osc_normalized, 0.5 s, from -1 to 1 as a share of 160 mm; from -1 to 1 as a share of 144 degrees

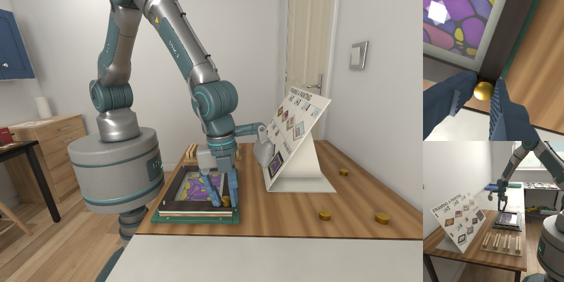R 494 -328 48, 9 1 -100, 99 9 9, 24. Base. Camera 520 -757 352, -13 94 -32, 99 11 -8

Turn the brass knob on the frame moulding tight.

[-0.040, -0.062, 0.000, 0.001, -0.003, -0.433, 1.00, 0.000, 0.000, 0.000]
